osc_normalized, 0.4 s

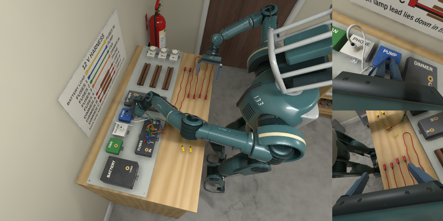R 305 -274 150, 4 62 -79, 100 -9 -2, 110. L 711 33 71, 70 12 -71, 18 -98 1, 13. Base. Camera 386 553 1019, 10 -52 -85, -98 -21 1

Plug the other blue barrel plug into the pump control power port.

[0.000, 0.000, 0.000, 0.000, 0.000, 0.000, -1.00, 0.006, 0.005, -0.041, 0.000, 0.000, 0.000, 1.00, 0.000, 0.000, 0.000]
